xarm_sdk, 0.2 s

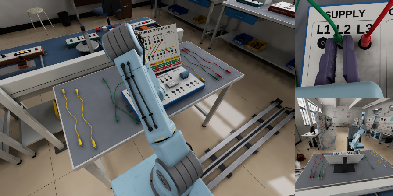R 536 -112 867, 81 15 -56, 18 -98 0, 10. Base. Head -32 49. Camera 6 144 1481, 56 -34 -76, -52 -85 0
arm.set_servo_cartesian([535.7, -111.9, 866.5, -179.6, -55.9, 9.8])
arm.set_gripper_position(124)
base.move(0.0, 0.0, 0.0)
head.move(-31.7, 49.2)

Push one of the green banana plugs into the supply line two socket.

arm.set_servo_cartesian([535.8, -111.9, 863.6, -179.6, -55.5, 9.8])
arm.set_gripper_position(0)
